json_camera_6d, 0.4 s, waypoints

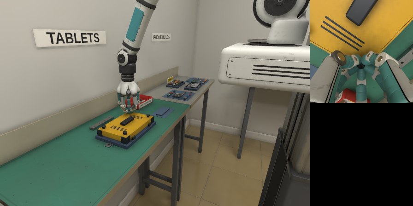R -126 36 888, -1 94 35, -71 -26 66, 8, tips 0 -13 145, 12 -4 146, 7 9 146, -7 10 146, -12 -3 146. Base. Camera 401, 1 -94 -35
{"arm": {"position": [-0.126, 0.036, 0.888], "rotation": [-0.709, 0.240, -0.663, -0.705, -0.255, 0.662], "gripper": 0.008, "thumb": [0.000, -0.013, 0.145], "index": [0.012, -0.004, 0.146], "middle": [0.007, 0.009, 0.146], "ring": [-0.007, 0.010, 0.146], "little": [-0.012, -0.003, 0.146]}, "base": [0.000, 0.000, 0.000]}

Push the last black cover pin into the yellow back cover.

{"arm": {"position": [-0.126, 0.035, 0.887], "rotation": [-0.715, 0.240, -0.656, -0.699, -0.253, 0.669], "gripper": 0.009, "thumb": [0.000, -0.014, 0.145], "index": [0.013, -0.004, 0.145], "middle": [0.008, 0.010, 0.145], "ring": [-0.007, 0.010, 0.145], "little": [-0.013, -0.004, 0.145]}, "base": [0.000, 0.000, 0.000]}
